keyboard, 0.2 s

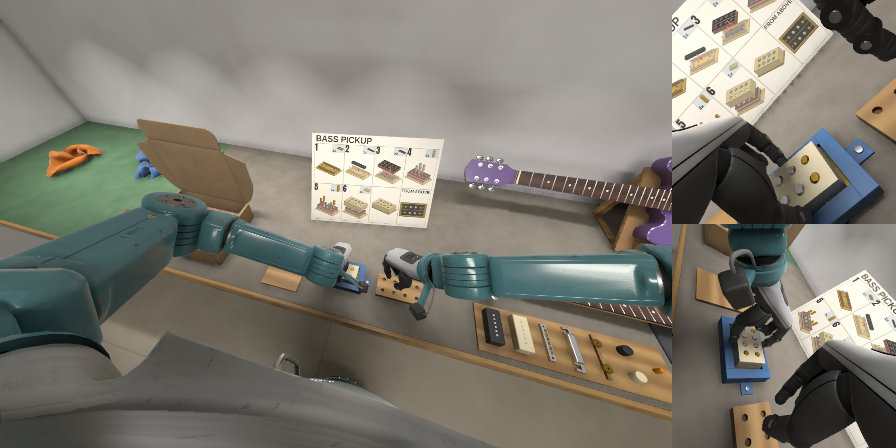R 144 522 253, 0 100 0, -49 0 87, 7, tips 15 31 124, 15 63 125, 7 43 74. L 18 595 320, 0 100 -1, -26 0 -97, 29, tips 14 -16 124, 17 -76 125, 6 -45 63. Base. Head 16 50. Camera 1456, 0 77 64, 100 0 0

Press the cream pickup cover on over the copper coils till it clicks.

R> x1 L> f6 x15
